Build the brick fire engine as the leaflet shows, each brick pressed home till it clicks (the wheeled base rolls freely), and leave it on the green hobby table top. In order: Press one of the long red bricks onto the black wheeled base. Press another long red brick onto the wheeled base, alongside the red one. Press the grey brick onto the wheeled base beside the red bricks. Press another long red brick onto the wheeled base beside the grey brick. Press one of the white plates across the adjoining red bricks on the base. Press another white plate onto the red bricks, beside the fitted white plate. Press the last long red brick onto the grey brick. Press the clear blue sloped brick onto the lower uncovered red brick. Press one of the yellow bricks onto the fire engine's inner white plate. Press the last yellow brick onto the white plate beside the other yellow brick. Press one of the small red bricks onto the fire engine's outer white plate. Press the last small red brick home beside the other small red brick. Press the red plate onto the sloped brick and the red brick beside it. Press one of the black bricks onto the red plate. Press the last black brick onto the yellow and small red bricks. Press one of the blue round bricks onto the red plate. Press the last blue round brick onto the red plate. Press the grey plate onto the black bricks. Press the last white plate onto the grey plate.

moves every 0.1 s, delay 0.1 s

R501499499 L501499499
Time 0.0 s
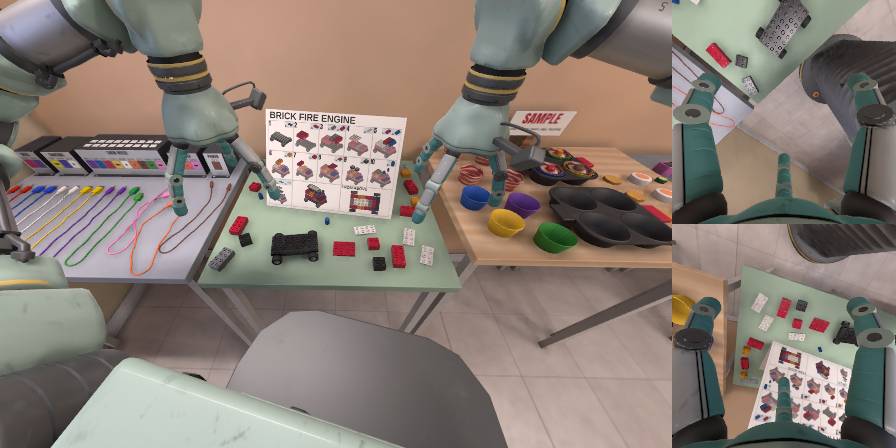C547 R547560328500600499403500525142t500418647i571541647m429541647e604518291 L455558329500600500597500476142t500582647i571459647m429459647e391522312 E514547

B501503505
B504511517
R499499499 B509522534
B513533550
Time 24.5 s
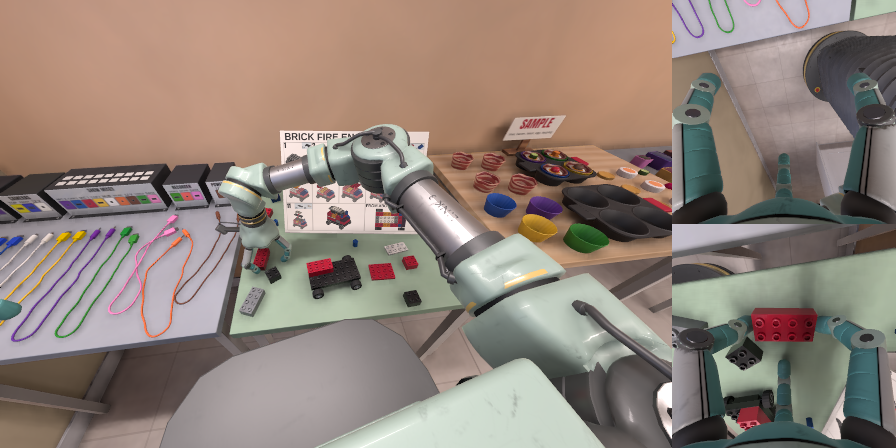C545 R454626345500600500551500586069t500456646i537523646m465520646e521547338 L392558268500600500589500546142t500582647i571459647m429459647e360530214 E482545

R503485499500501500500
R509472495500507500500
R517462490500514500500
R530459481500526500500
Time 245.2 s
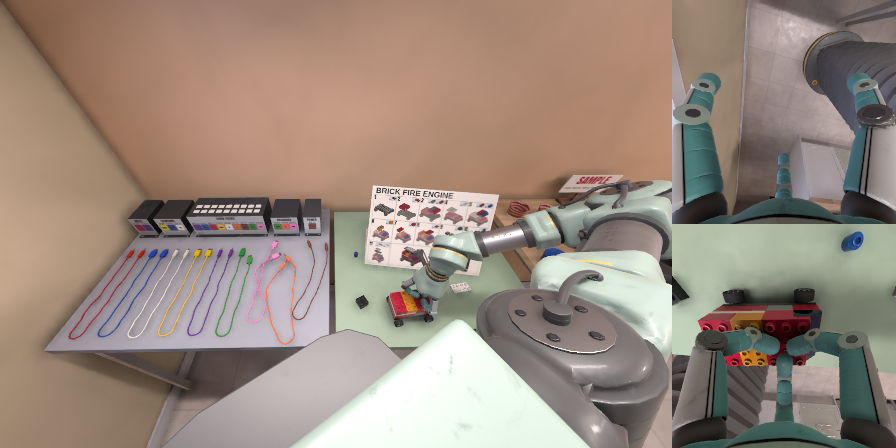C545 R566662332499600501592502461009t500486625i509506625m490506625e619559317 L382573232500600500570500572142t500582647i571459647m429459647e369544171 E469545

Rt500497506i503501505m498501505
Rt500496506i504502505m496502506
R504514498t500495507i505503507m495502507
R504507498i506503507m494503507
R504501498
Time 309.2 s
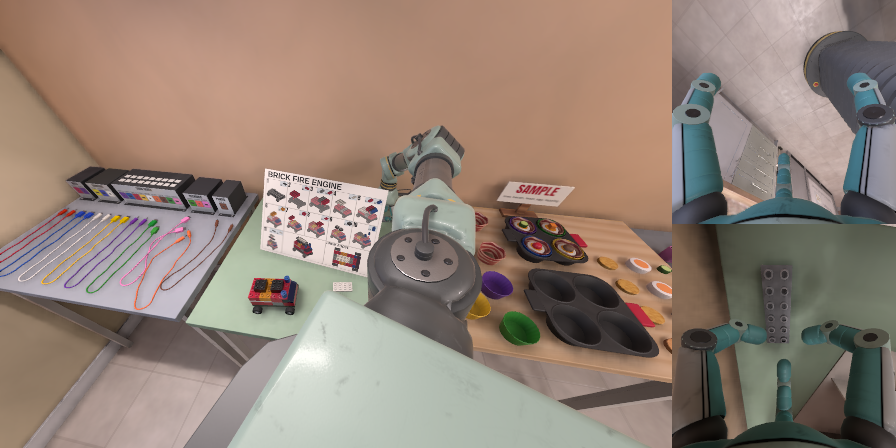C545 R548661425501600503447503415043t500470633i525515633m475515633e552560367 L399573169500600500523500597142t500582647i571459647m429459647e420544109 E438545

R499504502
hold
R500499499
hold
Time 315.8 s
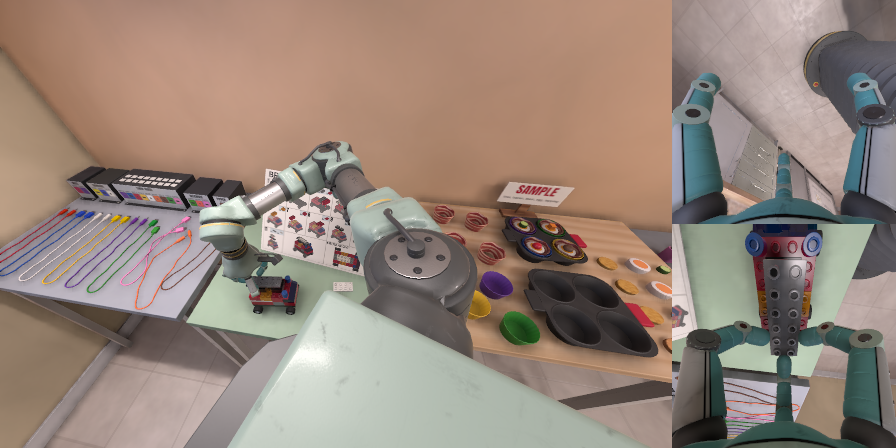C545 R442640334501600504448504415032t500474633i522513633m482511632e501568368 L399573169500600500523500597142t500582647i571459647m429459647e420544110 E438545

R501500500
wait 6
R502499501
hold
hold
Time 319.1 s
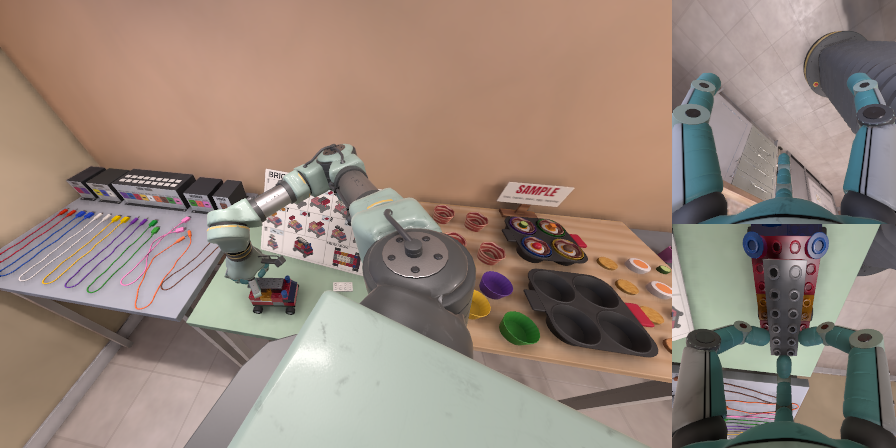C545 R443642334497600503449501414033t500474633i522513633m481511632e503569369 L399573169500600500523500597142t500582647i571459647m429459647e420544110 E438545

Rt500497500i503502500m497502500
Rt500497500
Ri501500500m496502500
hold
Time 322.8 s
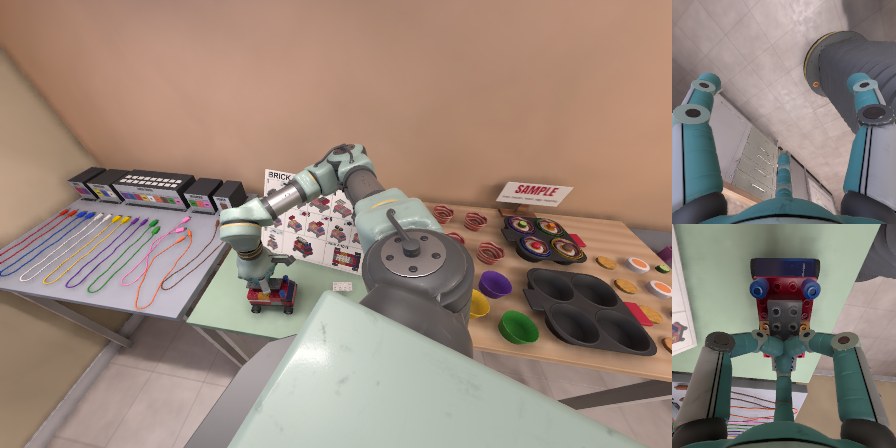C545 R449643335498600501449500414000t500492627i506503627m493503628e509570370 L398573170500600500523500597142t500582647i571459647m429459647e419544111 E438545

R504499500t500502501
R503496500t500501501i497499499m503499499
R503491500t500498502i501501501m499501501e498492501
R504486500500497500500t500490503i509506503m491506502
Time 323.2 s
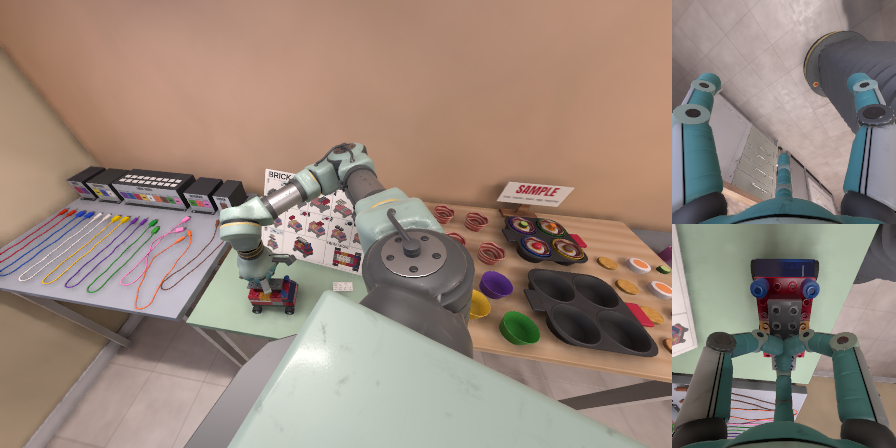C545 R450642334500600500449500414000t500492629i506503629m493503630e510569370 L399573169500600500523500597142t500582647i571459647m429459647e420544110 E438545

R506483500500493500500t500481504i518511504m482511503
R511485501500484500500t500482503i517510503m483510502
R519489503500473500500
R527494505500461500500
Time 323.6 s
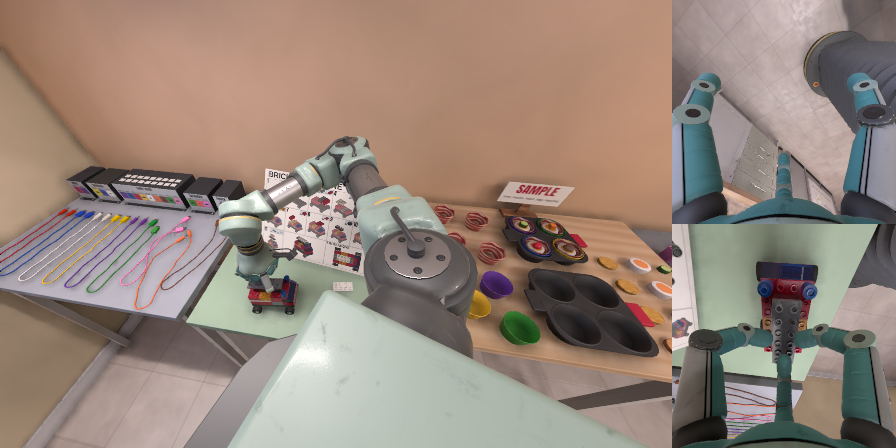C545 R452637334500600500458500409037t500473633i522513633m477513632e512564371 L399573169500600500523500597142t500582647i571459647m429459647e420544110 E438545

R533497506500452500500
R536499507500446500500t500500499
R538499507500444500500t500500499
R538499507500443500500
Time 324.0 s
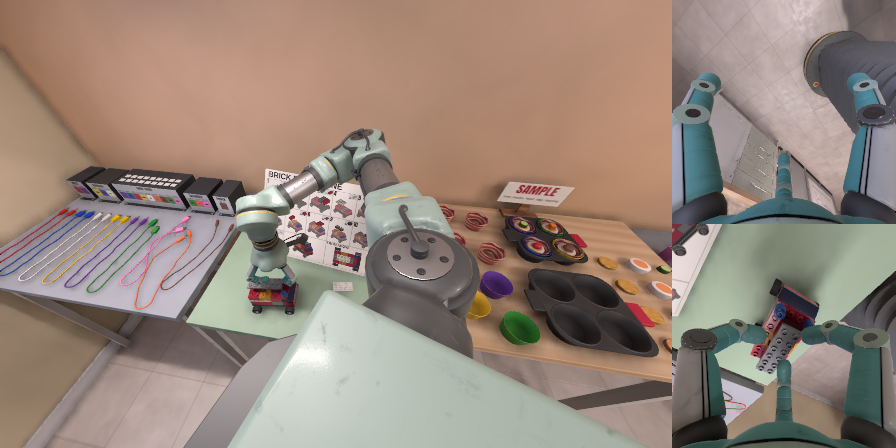C545 R463636336499600500512500401043t500471633i525515633m474515632e523560372 L399573169500600500523500597142t500582647i571459647m429459647e420544110 E438545

R538499506501443500500
R537499506501443500500e536487498
R538499506501443500500
R537500507500443500500
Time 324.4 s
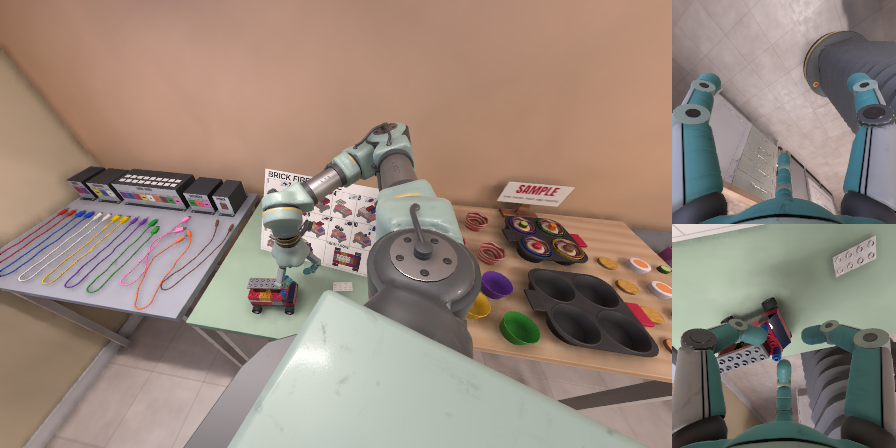C545 R475636339499600500570501429043t500471633i525515633m474515632e536557371 L399573169500600500523500597142t500582647i571459647m429459647e420544110 E438545

R538503507500442499500
R538508507500442499500
R538515506501442500500
R538523506500443500500
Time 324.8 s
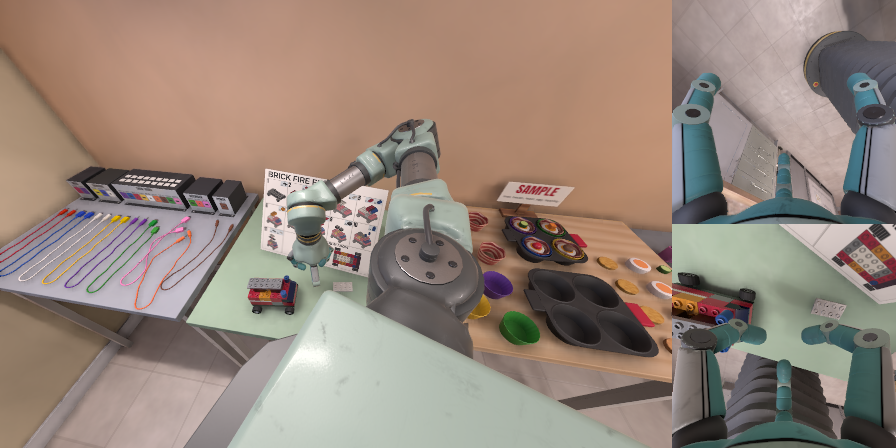C545 R488638341500600500599500488043t500471633i525515633m474515632e550556368 L399573169500600500523500597142t500582647i571459647m429459647e420544110 E438545

R538531506500443500500
R537536507500444500500
R536540507501444500500
R533538506501450500500
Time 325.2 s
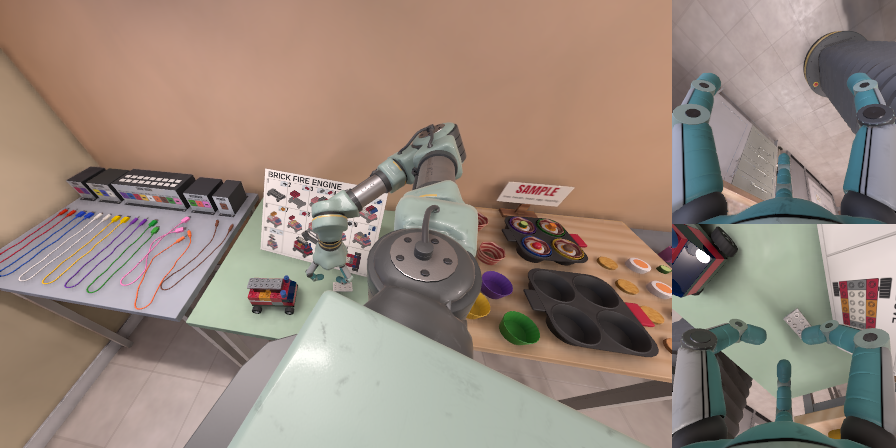C545 R500649343500600499586500551043t500471633i525515633m474515632e559557364 L398573169500600500523500597142t500582647i571459647m429459647e419544110 E438545

R528533504501458500500
R520525502500470500500
R511517501500482500500
R505510501
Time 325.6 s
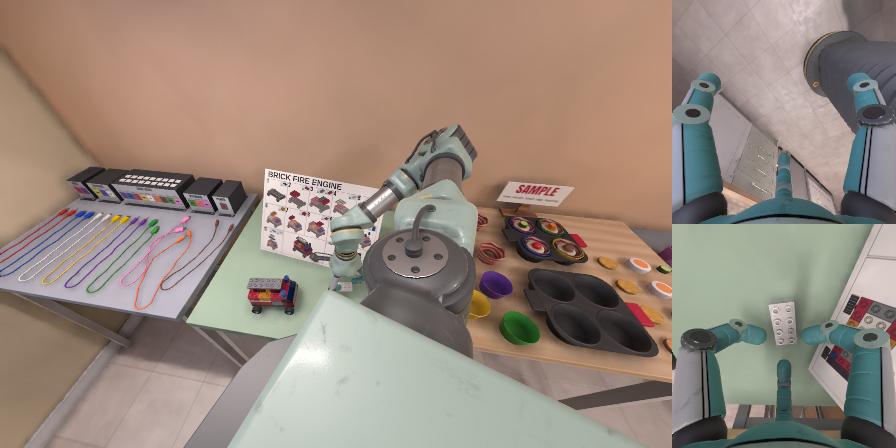C545 R509660345500600500553500585043t500471633i525515633m474515632e560558364 L398573169500600500523500597142t500582647i571459647m429459647e419544110 E438545

R502504500500497500500
hold
hold
hold
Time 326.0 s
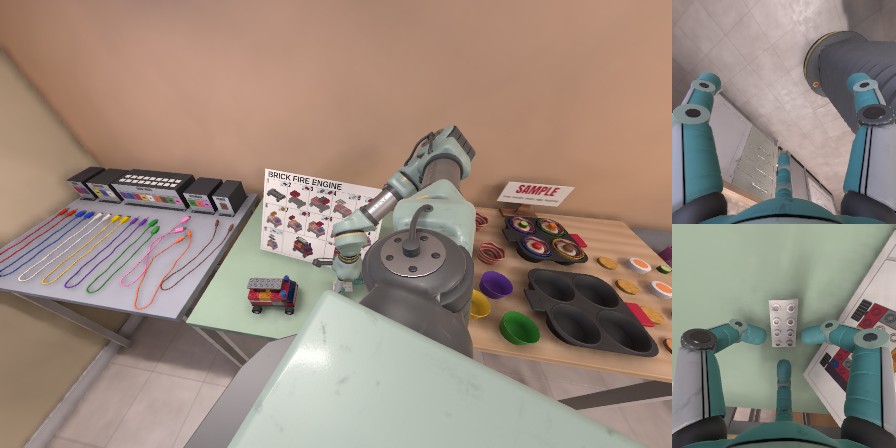C545 R509662345500600500549500587043t500471633i525515633m474515632e560558364 L398573169500600500523500597142t500582647i571459647m429459647e419544110 E438545

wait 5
R500499499
hold
hold
hold
R501502500
R502505500
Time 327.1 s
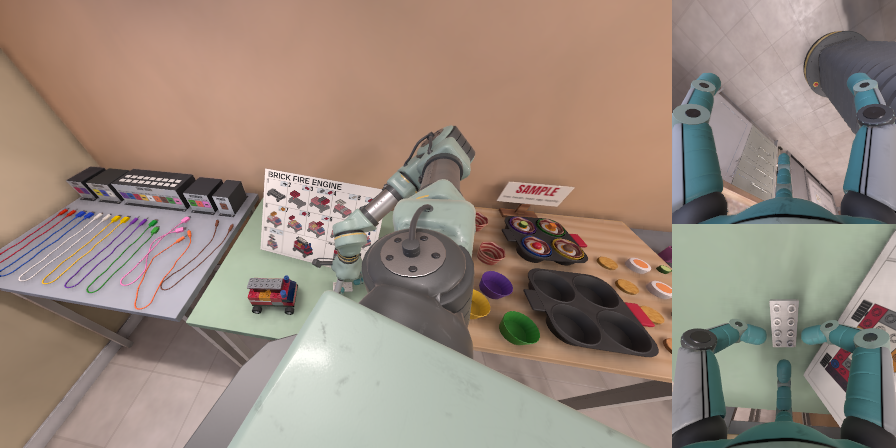C545 R509662345500600500549500587043t500471633i525515633m474515632e560558364 L398573169500600500523500597142t500582647i571459647m429459647e419544110 E438545

R503510500500500501500
R503513499500499501500
R502512499
R501509499t500505500i496498500m503498500
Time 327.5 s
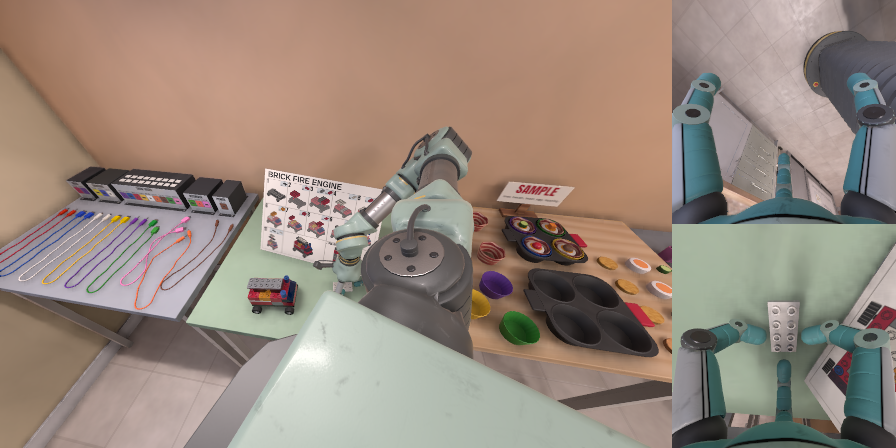C545 R510666345500600500549500587043t500471633i525515633m474515632e558559365 L398573169500600500523500597142t500582647i571459647m429459647e419544110 E438545

R500505500t500506500i495497500m508495500
R501502500m504498500
Rt500501500m504498500
Rt500500499i498498498m501499499
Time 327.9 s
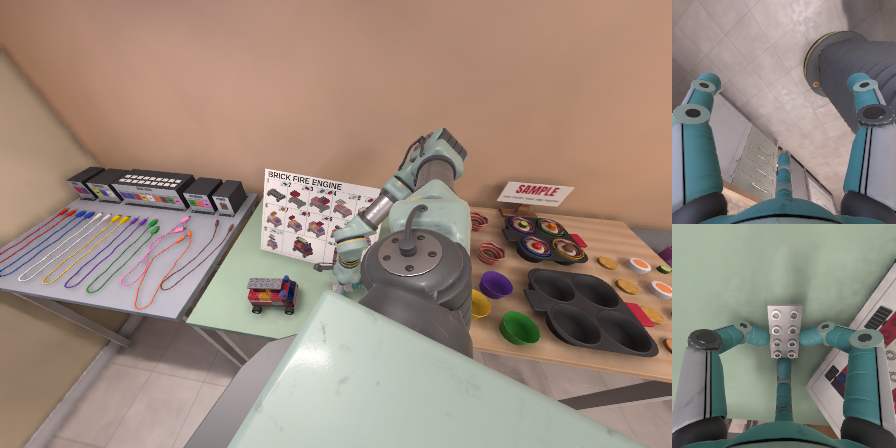C545 R510667345500600500548500587034t500475633i522513633m479512633e557560365 L398573169500600500523500597142t500582647i571459647m429459647e420544110 E438545

Ri497498498m502499499
R500498499
R495493498
R488486497
R474473495500501500500t500502499i498498499m502499499
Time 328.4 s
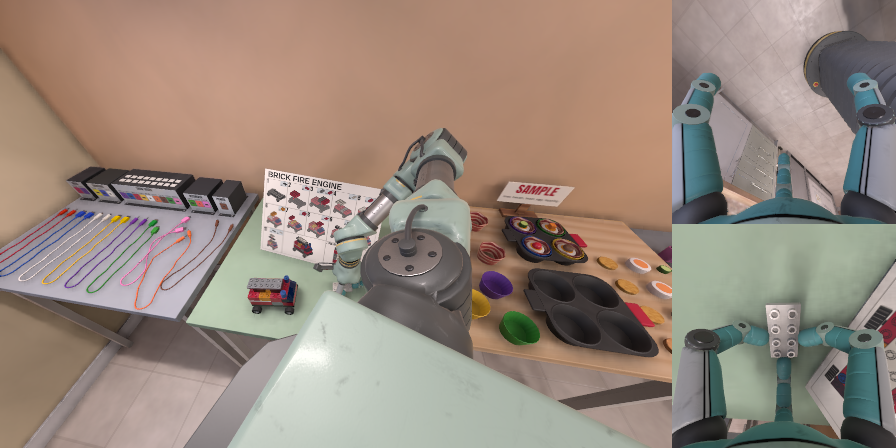C545 R509666345500600500548500587033t500474633i521513633m480511632e557560365 L398573169500600500523500597142t500582647i571459647m429459647e419544110 E438545

R461461492
R447451489500501500500
R439448487500501500500
R434449487
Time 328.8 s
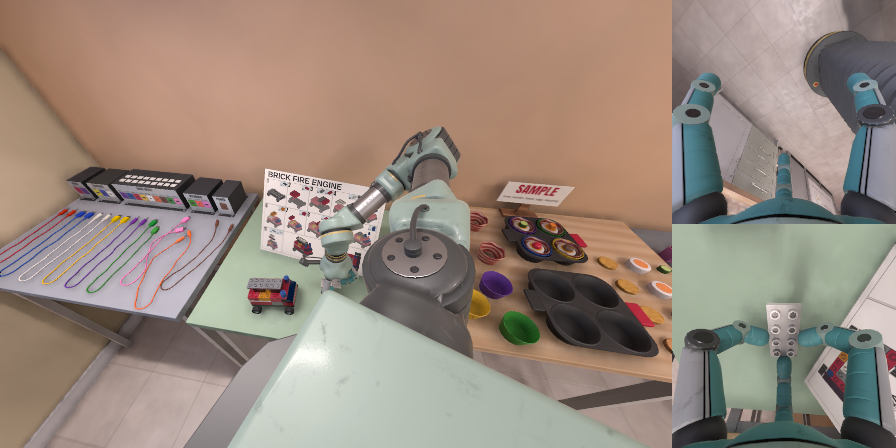C545 R495654342500600500549500587033t500474632i521513633m481511632e549559368 L398573169500600500523500597142t500582647i571459647m429459647e419544110 E438545

R433452487500501499500
R433463486500501499500
R434475486500502500500
R438488487
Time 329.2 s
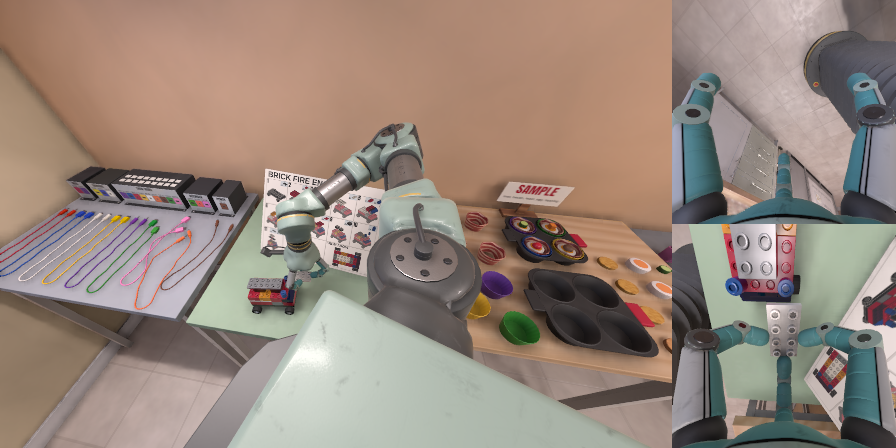C545 R473639338500600500550500586033t500474632i521513633m481511632e527558372 L399573169500600500523500597142t500582647i571459647m429459647e420544110 E438545

R445495489
R459501492
R473504494
R487505497500501500500i499497499
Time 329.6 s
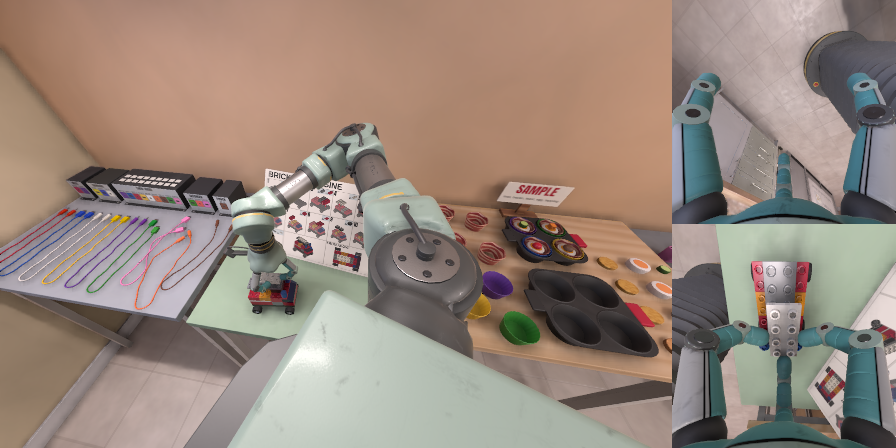C545 R455638334500600500551500586033t500474632i521513633m481511632e511559371 L399573169500600500523500597142t500582647i571459647m429459647e420544110 E438545

hold
R500501500
Rm500498500
hold
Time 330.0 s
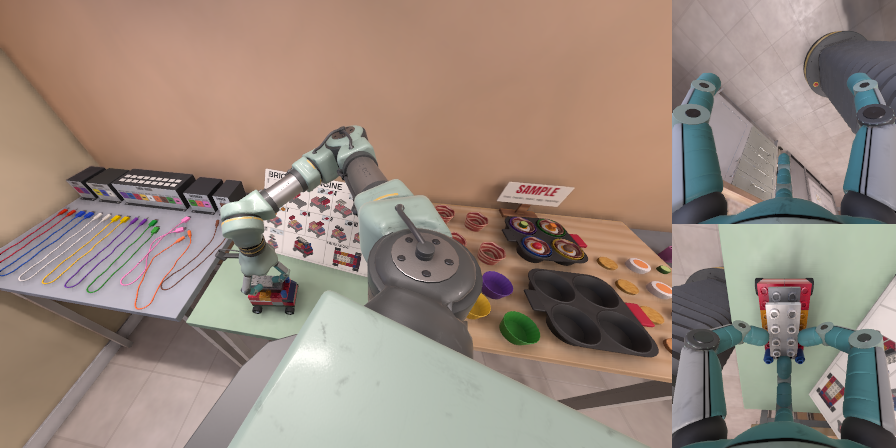C545 R453639334500600500552500585033t500474633i522513633m481511632e509560371 L399573169500600500523500597142t500582647i571459647m429459647e420544110 E438545

hold
hold
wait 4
R502499500
hold
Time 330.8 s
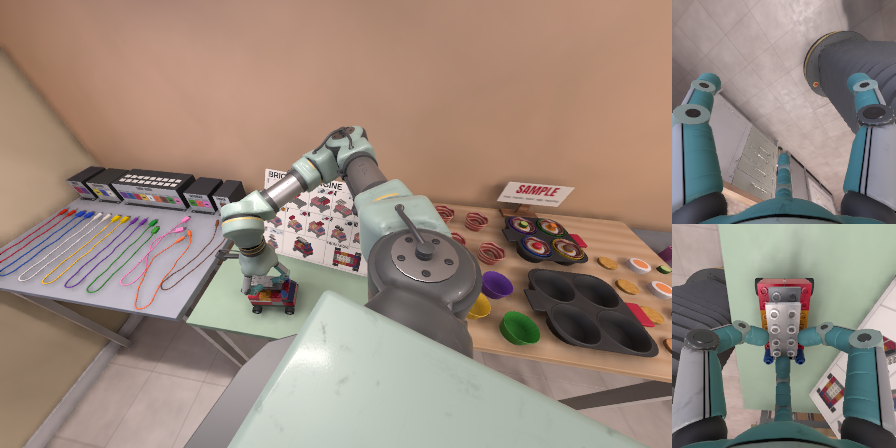C545 R453639334500600500552500585033t500474633i522513633m480510632e509560371 L399573169500600500523500597142t500582647i571459647m429459647e420544110 E438545

hold
R503499501
R504500501499500499500
R505500501499501498500
R504500500
R503500500500501498500
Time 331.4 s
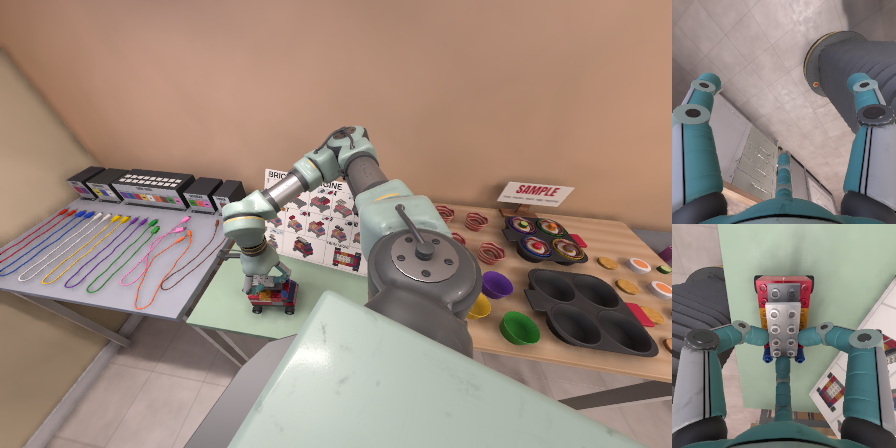C545 R454639334502600499553500585033t500474633i522513633m480510632e510560371 L399573169500600500523500597142t500582647i571459647m429459647e420544110 E438545

hold
R501500500
R501501500
R501502500
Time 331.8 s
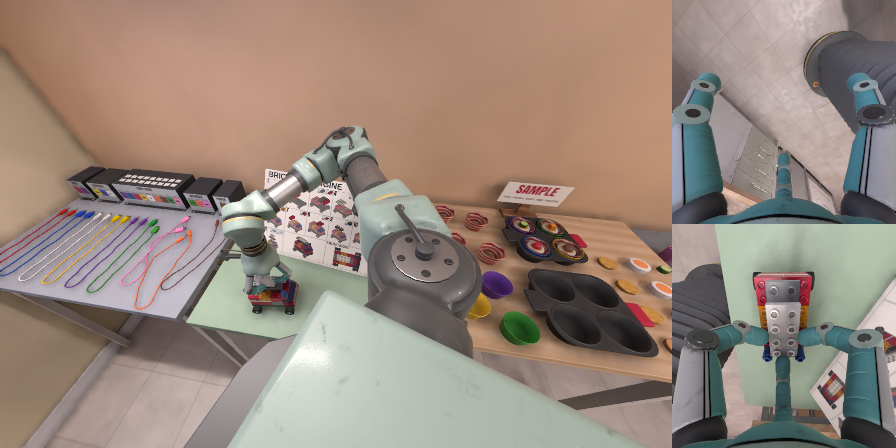C545 R454640334503600499553499585033t500474633i522513633m480510632e509560371 L399573169500600500523500597142t500582647i571459647m429459647e420544110 E438545

R502502500m502500499
R501502500
hold
hold
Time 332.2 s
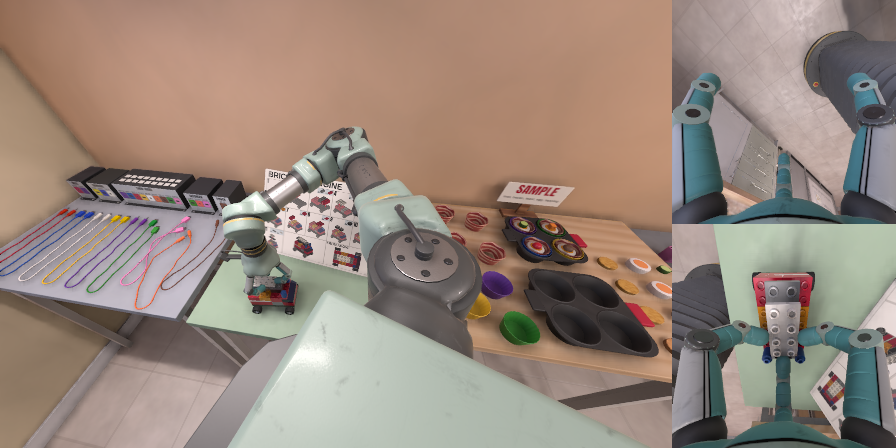C545 R454641334503600499553499585033t500474633i522512633m481510631e509561371 L399573169500600500523500597142t500582647i571459647m429459647e420544110 E438545

hold
hold
hold
hold
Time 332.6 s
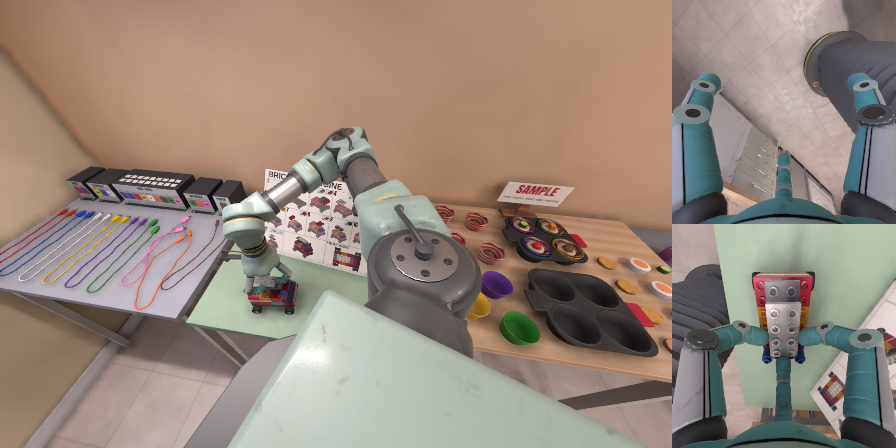C545 R454641334503600499553499585033t500474633i522512633m481510631e509561371 L399573169500600500523500597142t500582647i571459647m429459647e420544110 E438545

R501498500
R501497499
R501497499500500501500
R501499499
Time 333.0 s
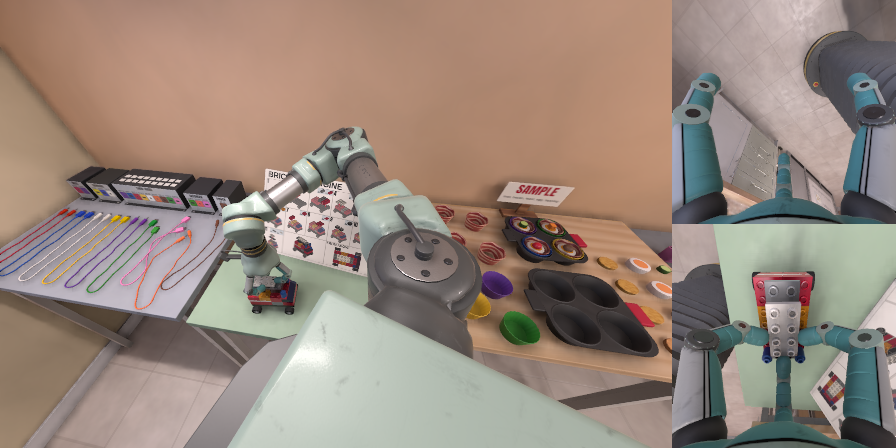C545 R454640334503600499553499585033t500474633i522512633m481510631e509561371 L399573169500600500523500597142t500582647i571459647m429459647e420544110 E438545

R501501500
hold
R501501500
hold
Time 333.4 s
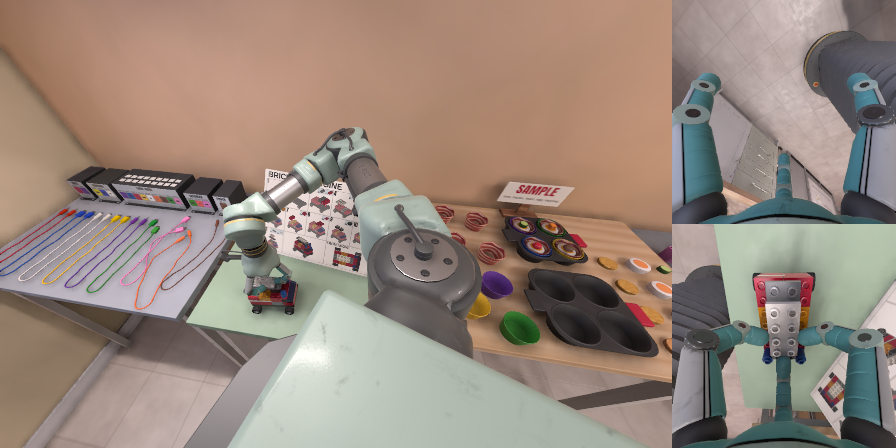C545 R454641334502600499553499585033t500474633i522512633m481510631e509561371 L399573169500600500523500597142t500582647i571459647m429459647e420544110 E438545

hold
hold
hold
Rt500501500i499499500m500499500
R502499500t500500501i499500500m501500500
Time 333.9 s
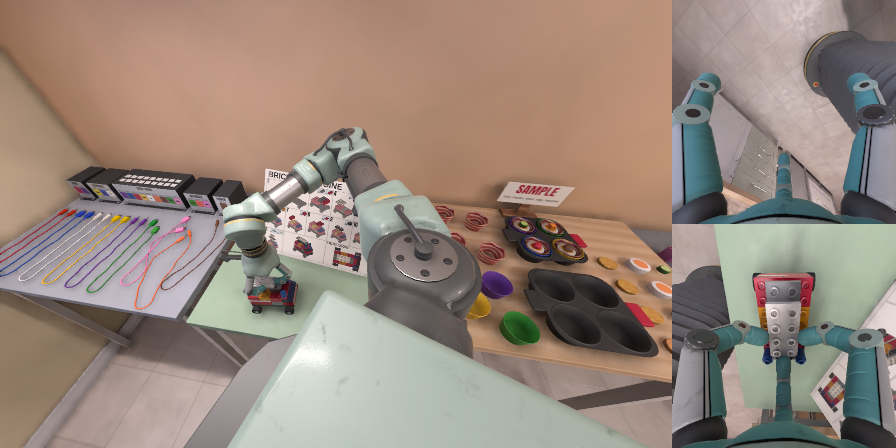C545 R454641334502600499553499585033t500474633i522512633m481510631e509561371 L399573169500600500523500597142t500582647i571459647m429459647e420544110 E438545

R502497500t500498500i501501500m499501500
R502494500t500497500i503501500m497502500
R501491500
R500490500t500506500i496498500m503499502
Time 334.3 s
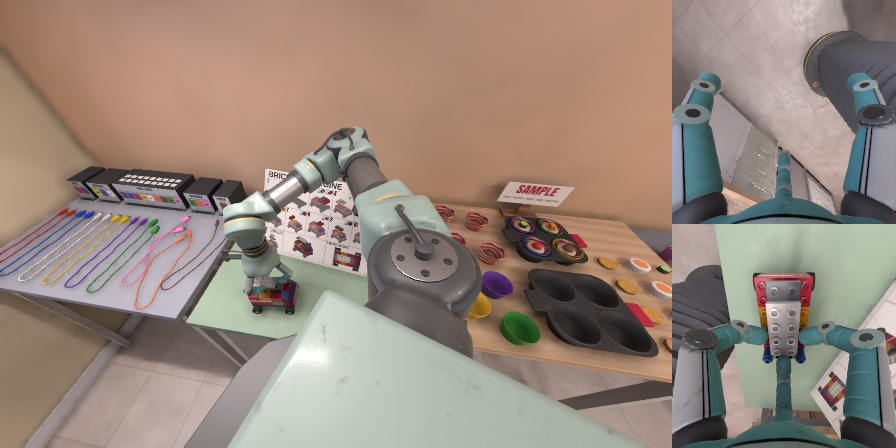C545 R454640334502600499553499585038t500471633i524513633m479512631e510560371 L399573169500600500523500597142t500582647i571459647m429459647e420544110 E438545

R500493500500500501500t500509500i489494500m509495502
R499496500t500512500i489494500m510495501
R498498500t500511500i490495500m505497500
R497499500i495497499m504498499
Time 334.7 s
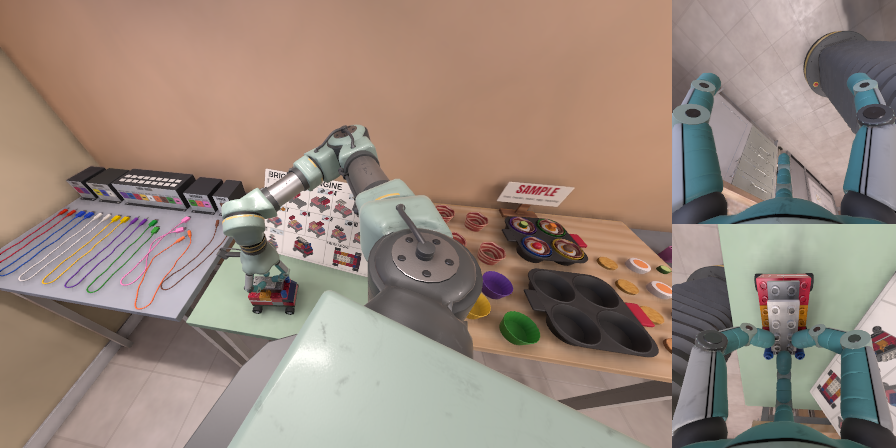C545 R454638334502600499553500585015t500484633i513508633m488507633e510560371 L399573169500600500523500597142t500582647i571459647m429459647e420544110 E438545

R495499500t500499499i496498498m505497498
R495499500500500501500t500502496i491495494m509494494
R495499500t500501499i498499499m502499499
R496499500t500505498i496497497m503498497
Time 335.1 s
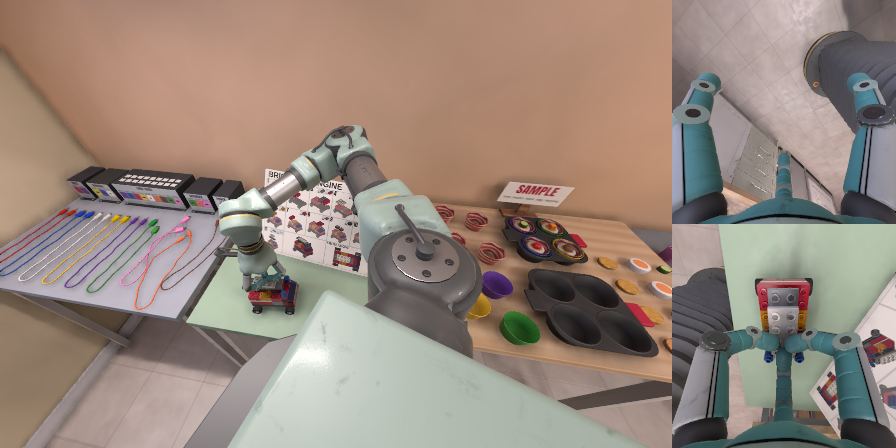C545 R452638334501600499553500585004t500487631i507504630m493503630e508560371 L399573169500600500523500597142t500582647i571459647m429459647e420544110 E438545

R496499500501500501500t500507497i493496495m506497495
Rt500500502i503502503m497502503
R499501500i503503503
R501503500m496503503
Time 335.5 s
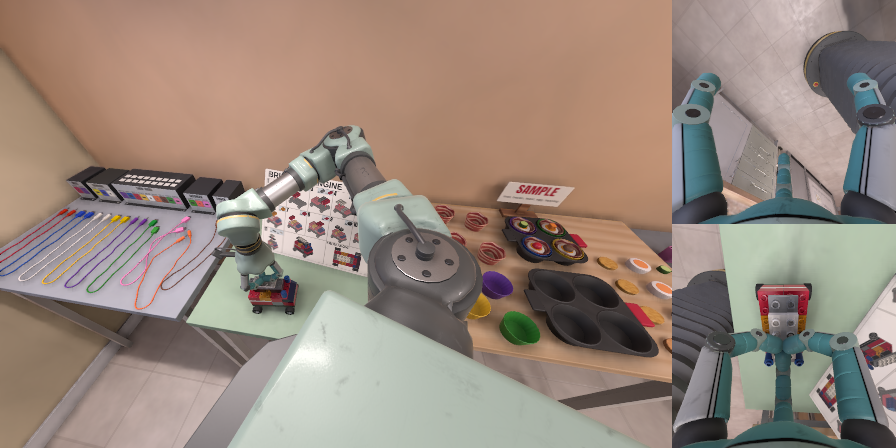C545 R450638334500600500553500585004t500489632i509505632m492504632e507560371 L399573169500600500523500597142t500582647i571459647m429459647e420544110 E438545

R501507500i502501501
R501511500
R502514500
R503518500m499501501
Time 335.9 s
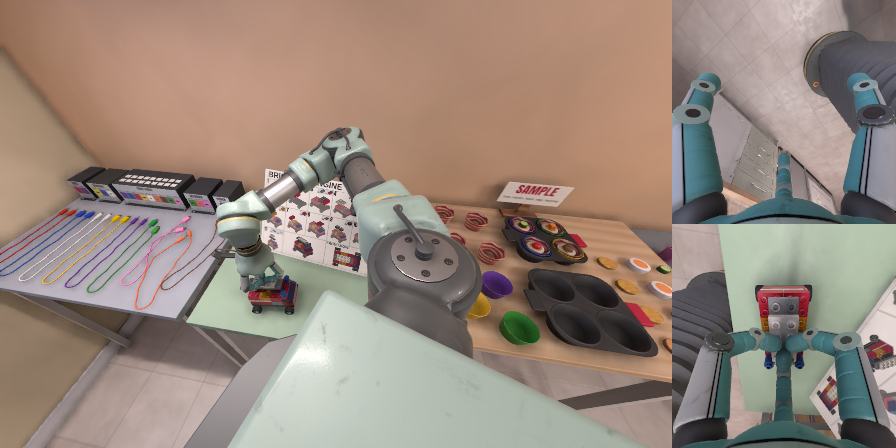C545 R450640334499600500553500585006t500489631i509505631m491505631e507561371 L399573169500600500523500597142t500582647i571459647m429459647e420544110 E438545

R503519500i502501502
R503518501
Rt500500502i499499501m501499501
Rt500502501i496497500m503498500
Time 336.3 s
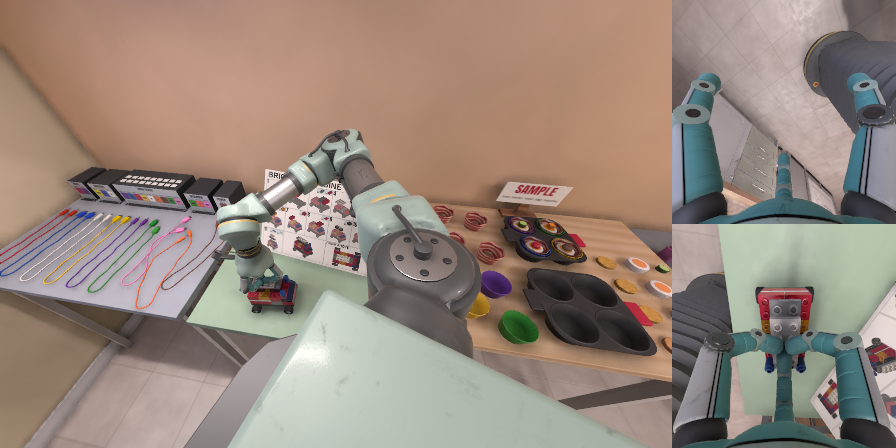C545 R449641335499600500553500585003t500491628i508505628m492505628e506562372 L398573170500600500523500597142t500582647i571459647m429459647e419544111 E438545

Rt500504499i493495497m506496497
Rm507496498
hold
Rt500503501m505498499
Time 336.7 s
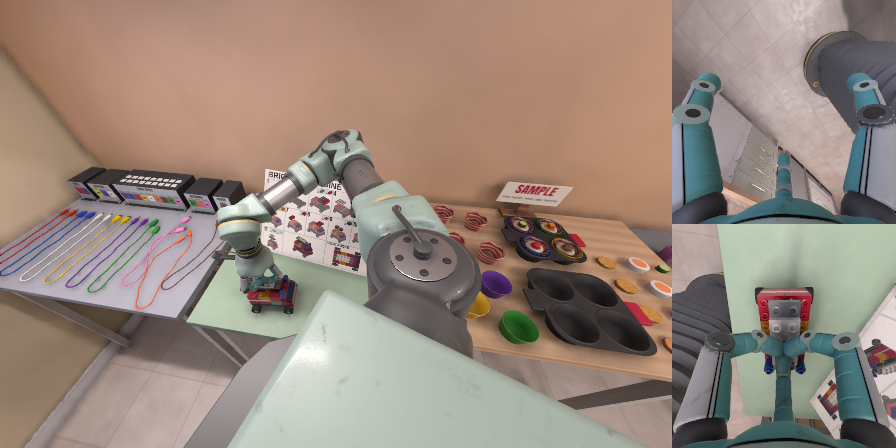C545 R449641335498600500553501585000t500492627i507504627m494503627e506562371 L398573170500600500523500597142t500582647i571459647m429459647e419544111 E438545

R506514501
R506508501i495497499
R505502501
R505500501
